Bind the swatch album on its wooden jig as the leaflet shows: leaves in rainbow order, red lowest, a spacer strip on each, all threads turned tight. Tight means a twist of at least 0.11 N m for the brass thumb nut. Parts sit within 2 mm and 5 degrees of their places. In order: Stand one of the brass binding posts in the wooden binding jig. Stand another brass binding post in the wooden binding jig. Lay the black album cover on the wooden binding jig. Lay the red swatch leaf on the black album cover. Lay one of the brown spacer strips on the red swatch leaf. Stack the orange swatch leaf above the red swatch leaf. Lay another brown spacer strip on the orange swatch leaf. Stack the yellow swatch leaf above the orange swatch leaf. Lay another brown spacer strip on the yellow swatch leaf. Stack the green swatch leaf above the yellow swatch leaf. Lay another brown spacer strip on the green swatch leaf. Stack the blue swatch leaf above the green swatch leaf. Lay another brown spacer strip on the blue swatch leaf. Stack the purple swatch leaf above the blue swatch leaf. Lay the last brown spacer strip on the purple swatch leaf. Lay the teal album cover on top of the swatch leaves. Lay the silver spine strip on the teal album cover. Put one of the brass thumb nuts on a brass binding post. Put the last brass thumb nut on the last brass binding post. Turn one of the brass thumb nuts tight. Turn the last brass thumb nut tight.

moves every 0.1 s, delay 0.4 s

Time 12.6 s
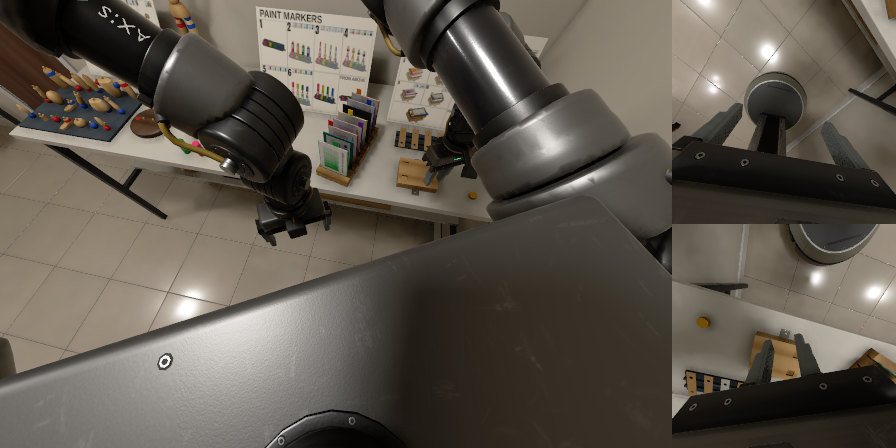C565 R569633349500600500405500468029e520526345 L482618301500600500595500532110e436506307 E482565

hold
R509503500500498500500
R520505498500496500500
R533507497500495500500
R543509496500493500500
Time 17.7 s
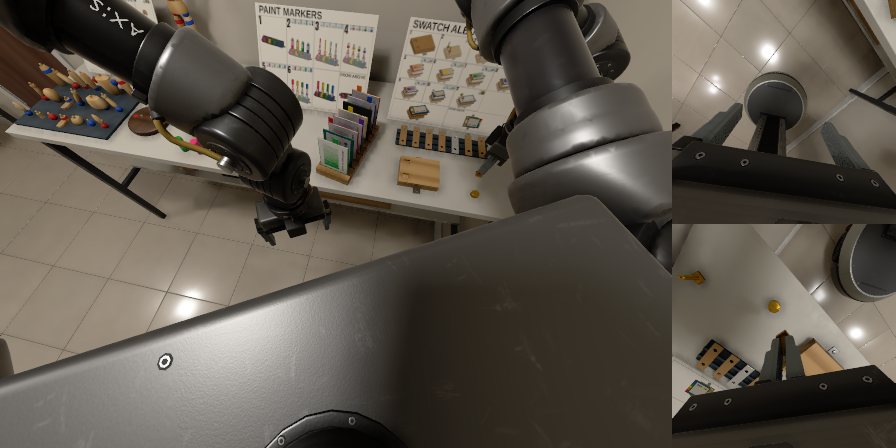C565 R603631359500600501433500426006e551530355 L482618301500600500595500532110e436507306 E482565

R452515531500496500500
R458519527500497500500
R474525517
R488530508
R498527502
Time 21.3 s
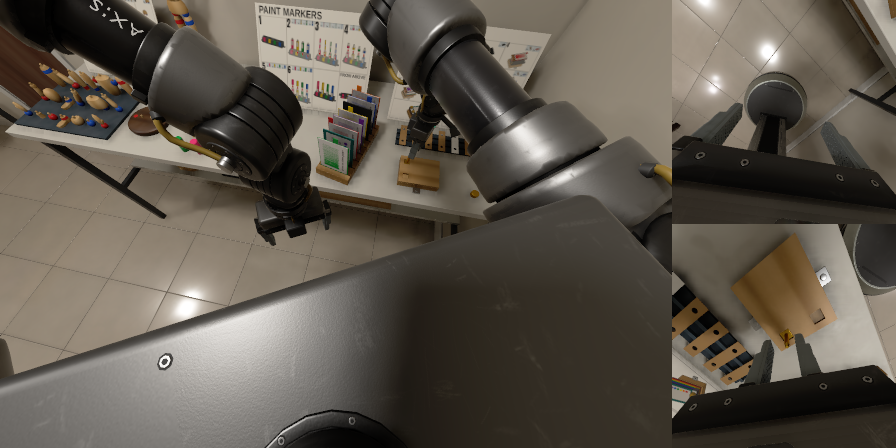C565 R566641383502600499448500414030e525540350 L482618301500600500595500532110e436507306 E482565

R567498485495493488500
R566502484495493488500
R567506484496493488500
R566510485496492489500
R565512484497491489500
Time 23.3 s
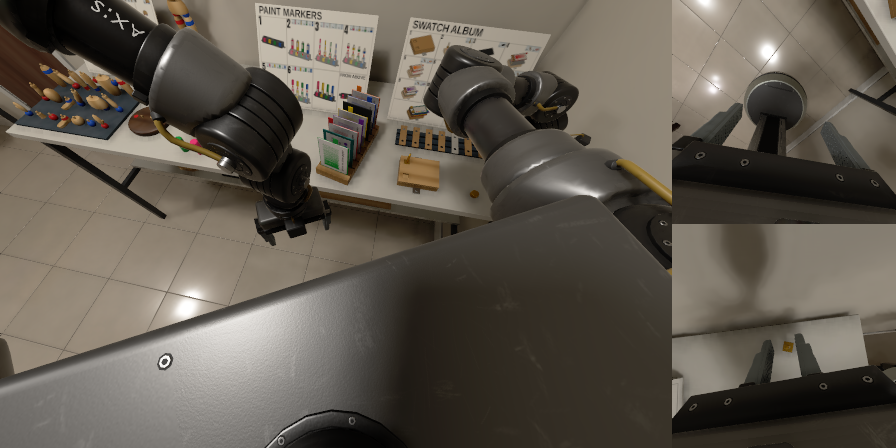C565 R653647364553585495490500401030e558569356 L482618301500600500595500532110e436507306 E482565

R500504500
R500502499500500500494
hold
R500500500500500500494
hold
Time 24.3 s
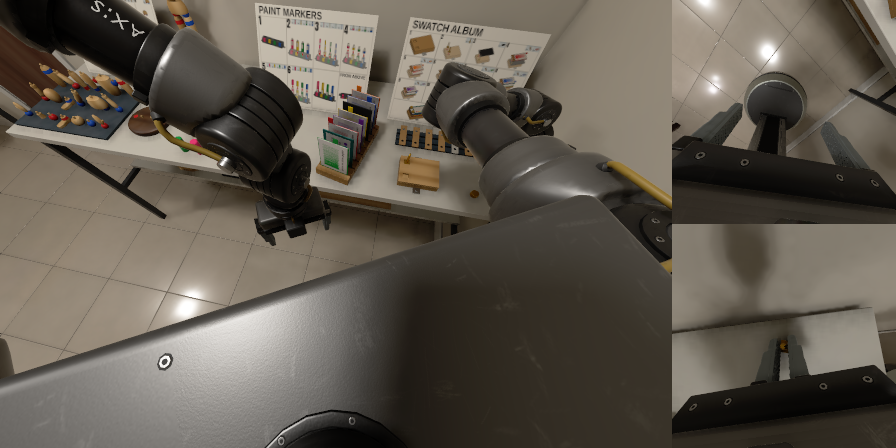C565 R653655364553585495490500401007e559575355 L482618301500600500595500532110e436507306 E482565

hold
R500490500
R499479500500499500500
R495468500500496500500
R487462500500492500500
R470465501500481501500
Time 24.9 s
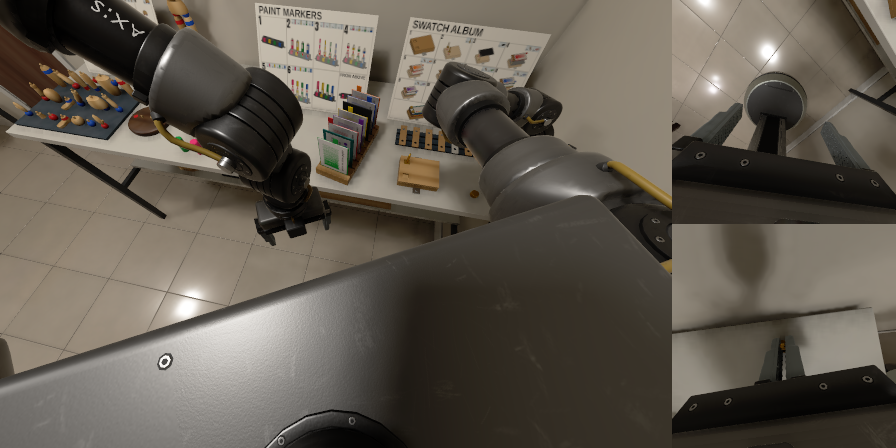C565 R653654364553585495490500401006e559574355 L482618301500600500595500532110e436507306 E482565

R452472502500470501500
R442479504500465500500
R439484505499464500500
R438489506499465500500e459483490
R436492507500465500500
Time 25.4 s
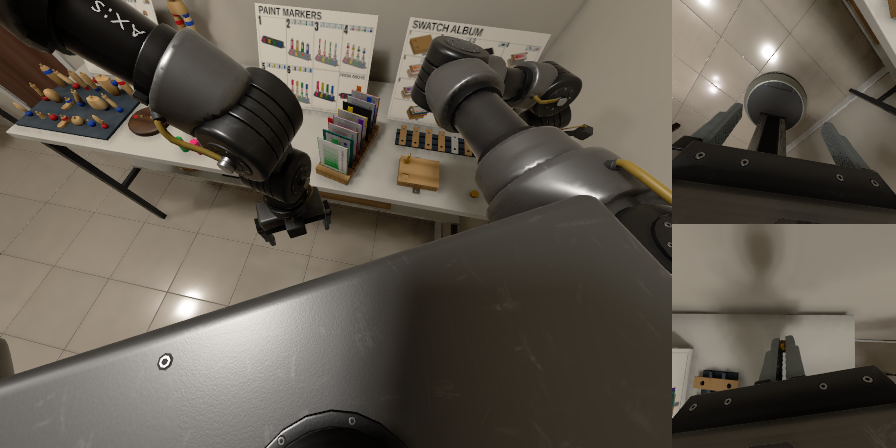C565 R644638364552585506511500401006e550565356 L482618301500600500595500532110e436507306 E482565

R436495507500465500500
R434497507500464500500
R434501507500465501500
R433503507500465501500e485479493
R433507507500464501500e493471495
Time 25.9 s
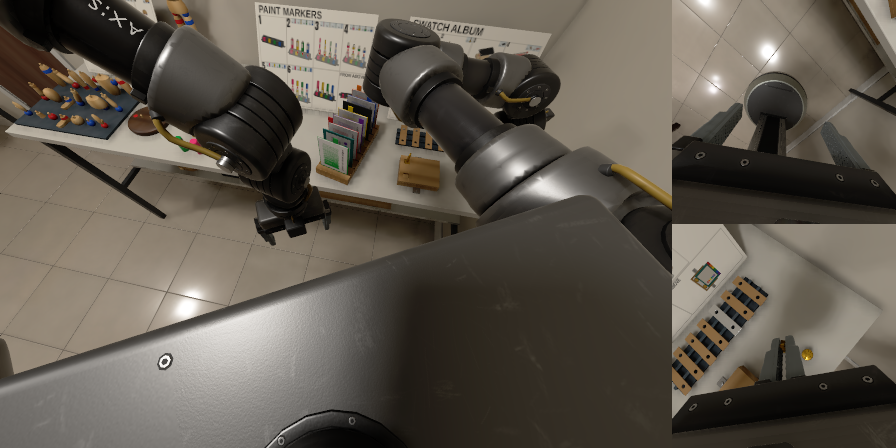C565 R611630367538585536569500428006e526557350 L482618301500600500595500532110e436506306 E482565

R434510506500464501500e499468497
R441512504500467501500e505476501
R450515503500471501500e505491502
R469523502500481501500e504511504
R487531501500491501500e504524503
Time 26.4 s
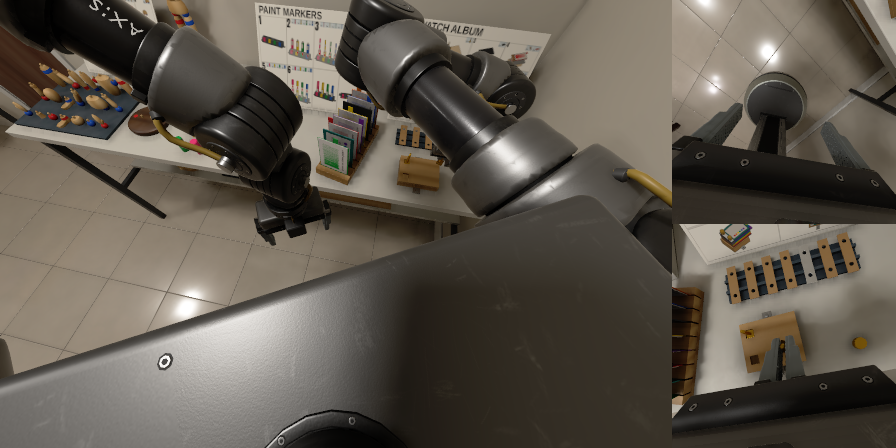C565 R576631370509585552599499484006e515547345 L482618301500600500595500532110e436506306 E482565

R497528500
R499522500
R500512500
R499504499
hold
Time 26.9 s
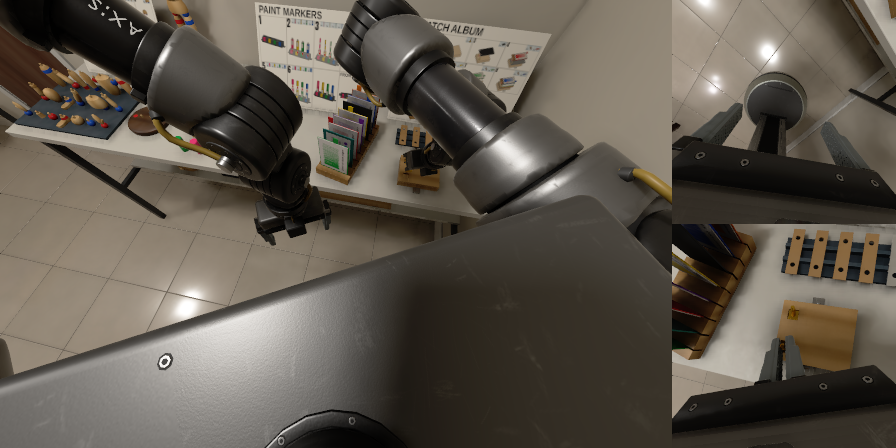C565 R559643370490585552598500520006e516546346 L482618301500600500595500532110e436506306 E482565

hold
R501500501500499500500
R501501501
R500501500
R499502500
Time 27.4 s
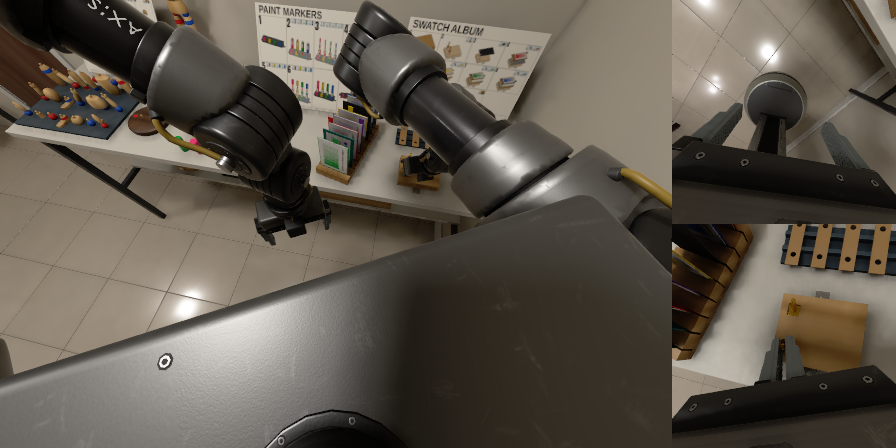C565 R559647371490585552598500520006e516552346 L482618301500600500595500532110e436506306 E482565

R499503500
R500504500
R500505500
R500505500
hold
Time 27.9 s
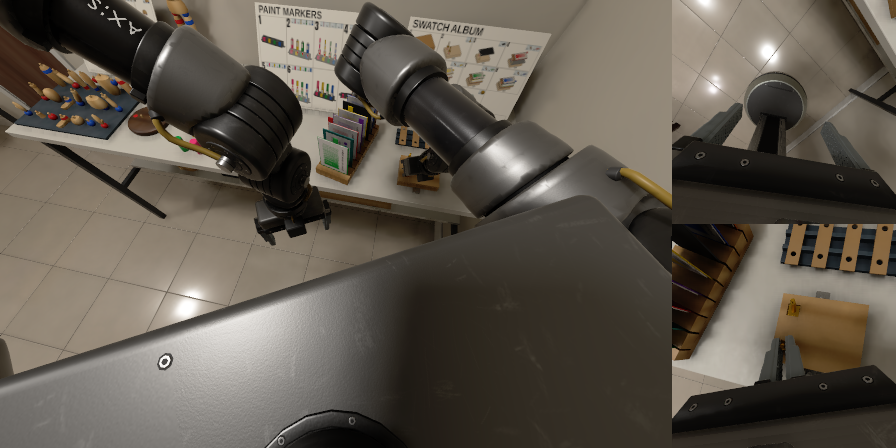C565 R559648371489585552598500520006e516553346 L482618301500600500595500532110e436506306 E482565

R500500499
hold
hold
R500500500500500500524
hold
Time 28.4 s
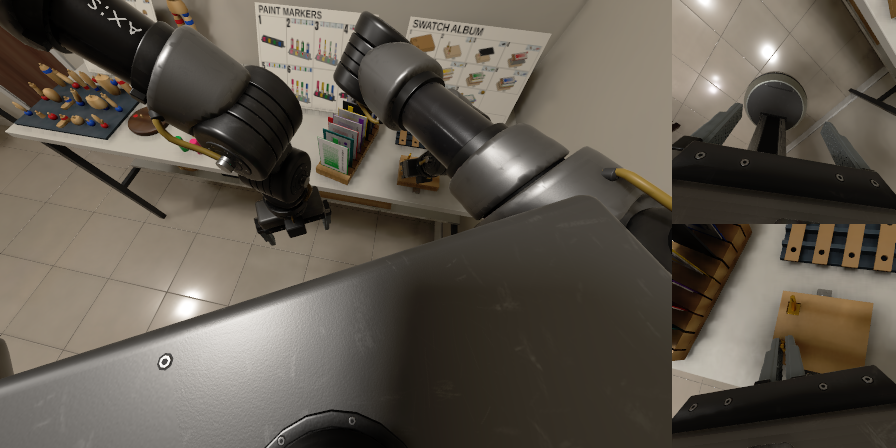C565 R559650371489585552598500521006e516555345 L482618301500600500595500532110e436506306 E482565

hold
hold
hold
hold
R500490500
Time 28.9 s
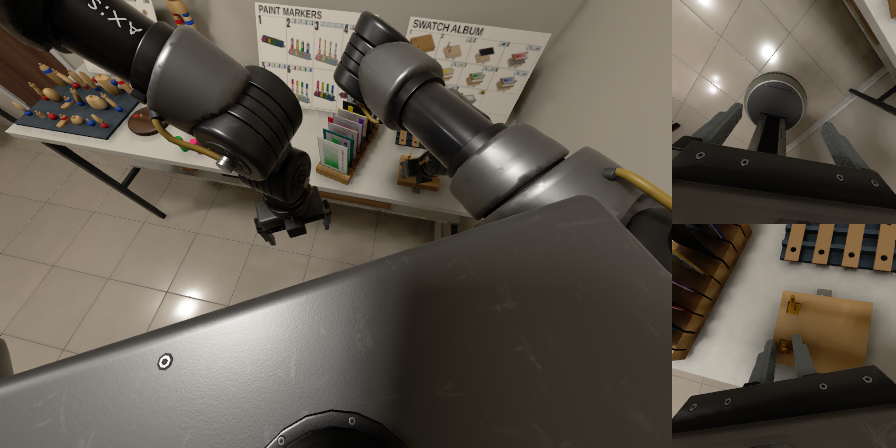C565 R559650371489585552598500521030e516555345 L482618301500600500595500532110e436506306 E482565

R500479500499499500500
R501467503498497499500
R501459506497495499500e510449502
R501452513493490498500e514435499
R502449519489484497500e512438494
R503448524487480495500
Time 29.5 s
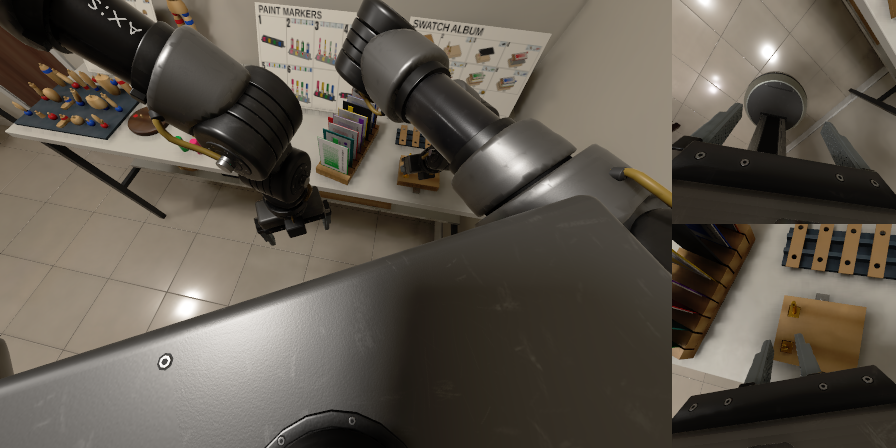C565 R559644371489585551598500521030e516551346 L482618301500600500595500532110e436506306 E482565

R503449526486479494500
R503455523487482494500e510469493
R504462520489484494500e515469494
R504473515493488495500e512477495
R502481510496492496500
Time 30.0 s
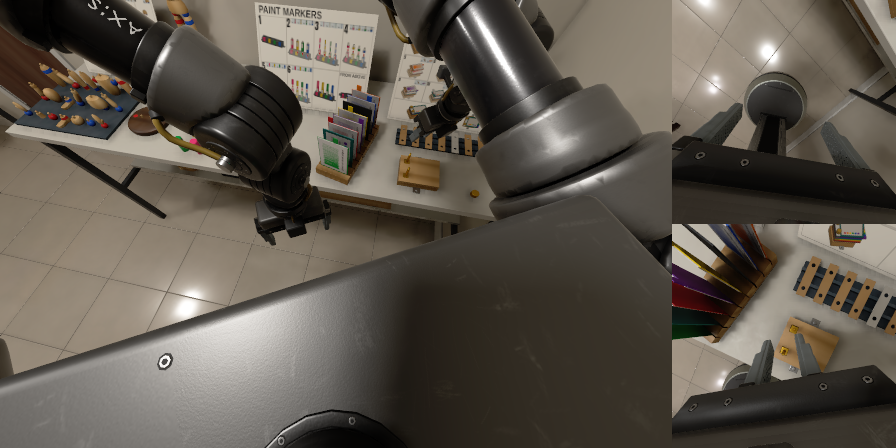C565 R559618380484593533589499546030e522523344 L482618301500600500595500532110e436506306 E482565

R501490505498496498500
hold
hold
R500501499500500500500
hold
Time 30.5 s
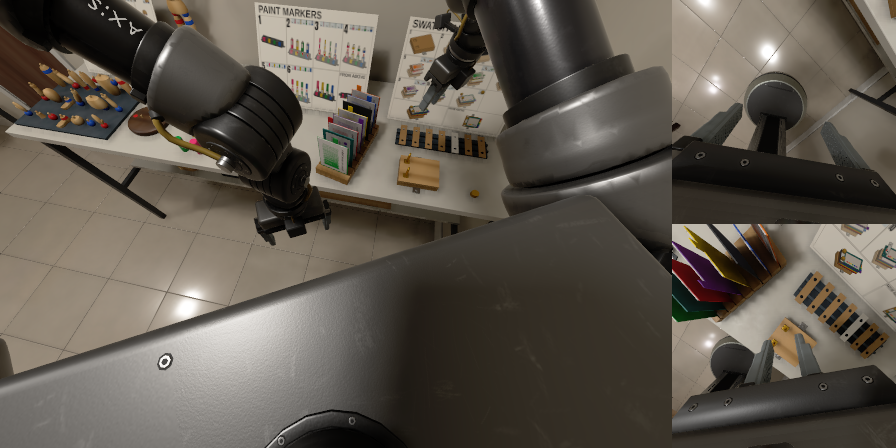C565 R561602388487598516576500565030e527510341 L482618301500600500595500532110e436506306 E482565

hold
R500500501
R503500504501500499500
R508500509503500497500
R513499517506500494500
R518498525509500492500
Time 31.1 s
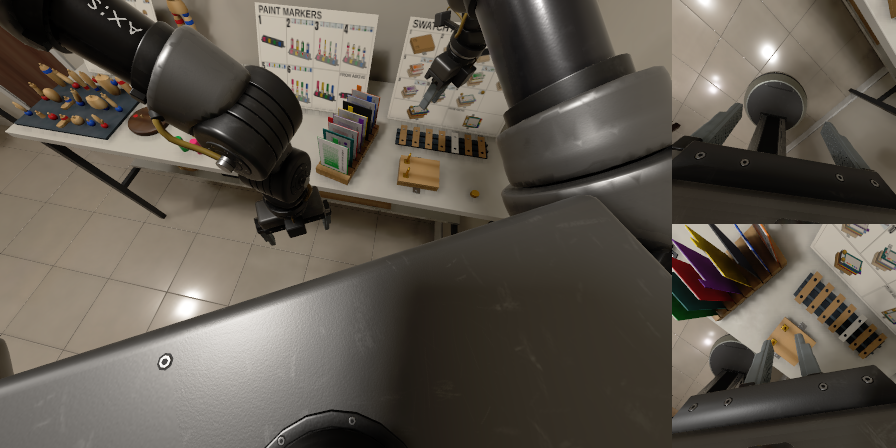C565 R561602388487598515576500565030e527510341 L482618301500600500595500532110e436506306 E482565

R523496532512500490500
R528493538515500488500
R530489545517498486500
R532482552520496483500
R531474557523494481500
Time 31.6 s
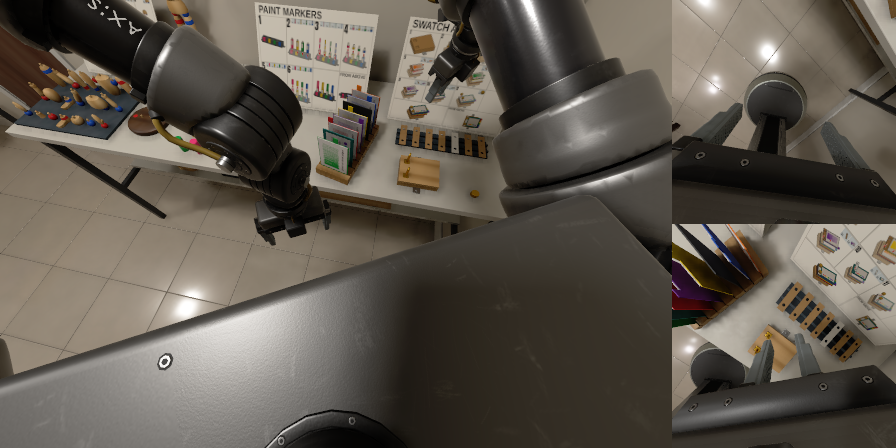C565 R567602397496597525575486564030e527512342 L482618301500600500595500532110e436506306 E482565

R526465561525492480500
R518455565527489478500
R508445567529484475500
R493438565529480473500
R476431562530476471500
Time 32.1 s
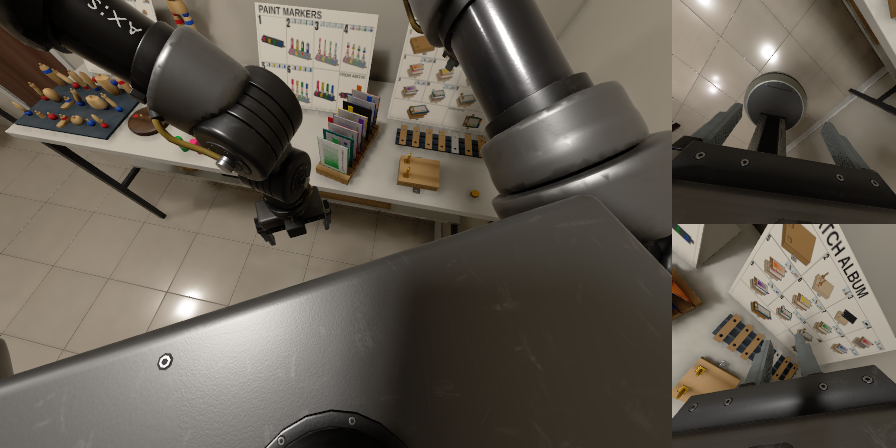C565 R583593424519580557561445557030e525520345 L482618301500600500595500532110e436506306 E482565

R458426555530472468500
R442423545529469463500e497531504
R430422532528468457500e500532504
R427425519527470452500e508528507
R438430507525477449500e515520508
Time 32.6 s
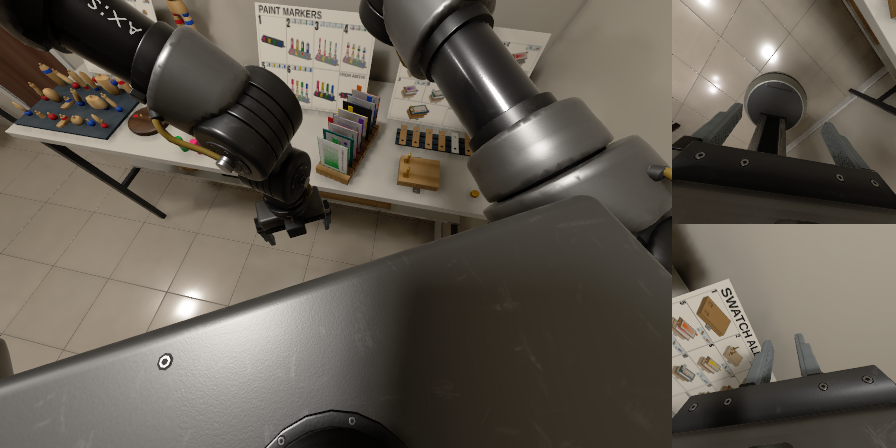C565 R580562458517530594509405529030e523532347 L482618301500600500595500532110e436506306 E482565

R451437499523485449500e517514508
R461444495523491451500e521507507
R462453493523493450500e521504509
R459466492521494451500e523504507
R454479492519494452500e523504507
